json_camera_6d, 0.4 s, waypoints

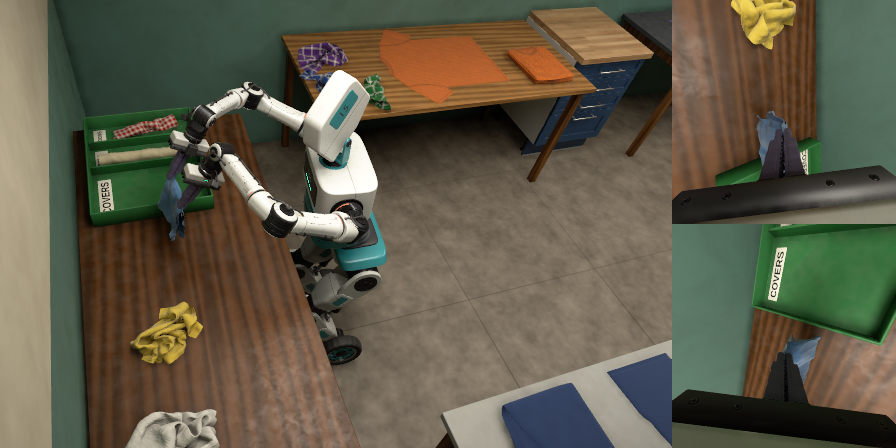R -580 -169 1865, -55 73 40, 70 15 70, 2. L -516 -66 1781, -62 61 50, -70 -15 -70, 3. Base. Camera 1606, 12 -66 -74
{"right": {"position": [-0.580, -0.169, 1.865], "rotation": [-0.447, -0.667, 0.595, 0.704, 0.148, 0.695], "gripper": 0.002}, "left": {"position": [-0.516, -0.066, 1.781], "rotation": [0.348, 0.782, -0.518, -0.702, -0.149, -0.696], "gripper": 0.003}, "base": [0.000, 0.000, 0.000]}

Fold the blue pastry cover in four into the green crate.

{"right": {"position": [-0.579, -0.171, 1.865], "rotation": [-0.448, -0.667, 0.595, 0.703, 0.148, 0.696], "gripper": 0.000}, "left": {"position": [-0.516, -0.067, 1.780], "rotation": [0.349, 0.781, -0.518, -0.701, -0.149, -0.697], "gripper": 0.004}, "base": [0.000, 0.000, -0.200]}
